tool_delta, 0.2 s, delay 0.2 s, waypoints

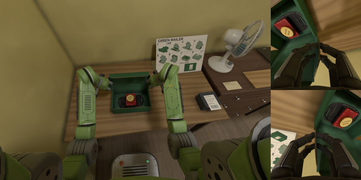R 107 633 465, -19 89 41, -90 1 -44, 0, tips 19 -6 147, 18 6 145, -18 7 147, -18 -6 146. L -180 633 445, 13 89 43, -95 -1 32, 0, tips 18 12 146, 18 0 144, -18 -5 146, -18 7 146. Base. Camera 817, 0 84 55, 100 0 0

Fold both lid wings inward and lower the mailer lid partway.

R505519502516491528500t499527483i500468478m500462473r500535475 L506481503485491471500t500474485i500530478m500536474r500466477 B500500500
